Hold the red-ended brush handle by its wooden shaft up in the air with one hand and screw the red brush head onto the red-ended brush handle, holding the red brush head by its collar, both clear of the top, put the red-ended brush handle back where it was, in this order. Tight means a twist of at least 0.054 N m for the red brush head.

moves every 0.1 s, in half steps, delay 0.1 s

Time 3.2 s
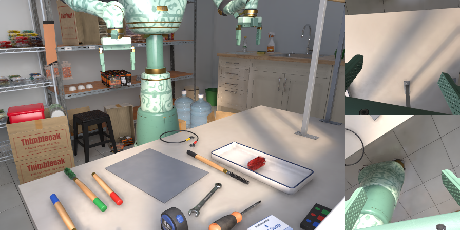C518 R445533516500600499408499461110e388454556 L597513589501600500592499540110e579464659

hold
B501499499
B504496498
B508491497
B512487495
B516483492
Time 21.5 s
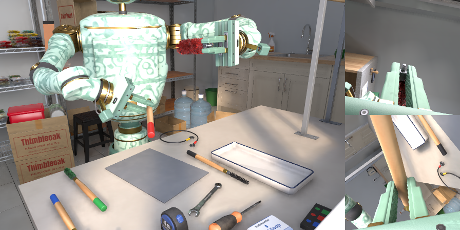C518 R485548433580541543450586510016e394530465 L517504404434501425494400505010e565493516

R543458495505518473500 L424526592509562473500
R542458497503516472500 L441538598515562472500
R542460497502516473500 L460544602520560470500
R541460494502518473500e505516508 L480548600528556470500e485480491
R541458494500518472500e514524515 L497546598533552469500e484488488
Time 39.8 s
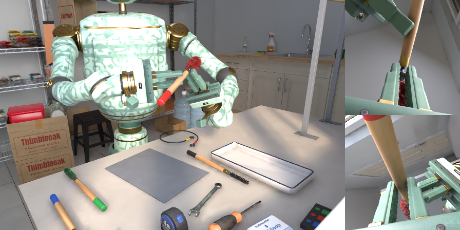C518 R507527430599494515503598521016e403543472 L513524442446424465582462456010e559544529

L499496497476512446500
L499498497476510446500
L500498500478510447500
L500496500478510447500
L498496499476512446500
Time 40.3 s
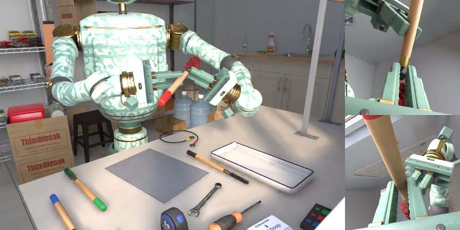C518 R507527430599494515503598521016e403543472 L513524442411456486546419462010e561530520

L498496499476512446500
L498498499476510446500e500432477
L497496501476512446500
L499496502479512450503
L497498501486506468500
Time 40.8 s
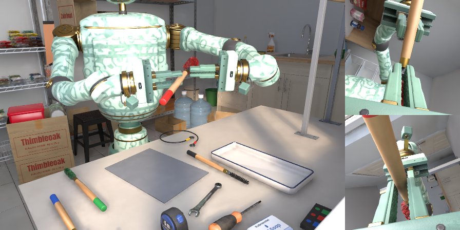C518 R507527430599494516502598521016e403542472 L513524441400504501496402480005e561513513

L497498501
hold
L499498502502500501517
L498500499507496516500
L498500499515490537500
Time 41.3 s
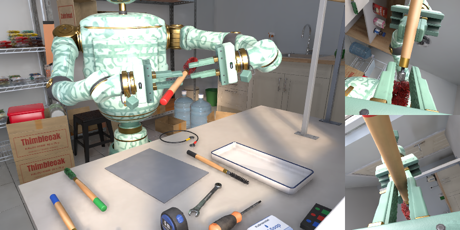C518 R507527430599494516502598521016e403542472 L513524441402518502482403486024e561509512

L498502499524484561500
L497502501532480582500
L499502502536478594500
L499500502537478597500
L498500503537478597500e488594556
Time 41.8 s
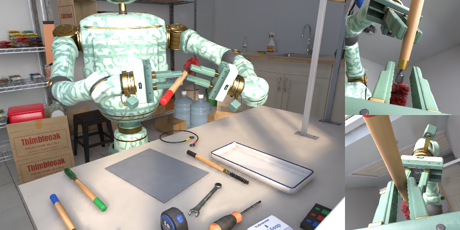C518 R507527430599495516502598521016e403542472 L512524441409461486542416465024e561529519

L498500503538478595500
L499500502538478595500
L499502502537476597500
L498502503540476596500e434588544
L498500503540478596500
